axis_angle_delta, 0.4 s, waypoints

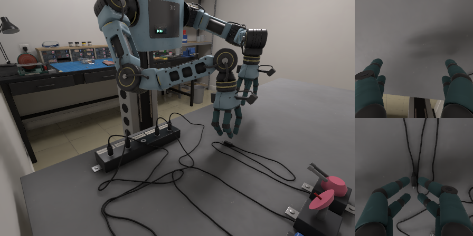R 539 -171 52, 17 -1 -98, -7 -100 0, 14, tips 19 -15 131, 19 15 131, -19 15 131, -19 -15 131. L 497 61 97, 0 0 -100, 0 -100 0, 112, tips 19 66 131, 19 -66 131, -19 -66 131, -19 66 131. Base. Camera 742 -681 349, -57 70 -43, 77 63 1

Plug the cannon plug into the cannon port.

right position: 3.1 -0.1 -3.5; rotation: 0.10 0.99 0.03 10.1; gripper: 1.4; thumb: 0.0 0.0 0.0; index: 0.0 0.0 0.0; middle: 0.0 0.0 0.0; ring: 0.0 0.0 0.0
left position: 0.0 0.0 0.0
base: 0.0 0.0 0.0
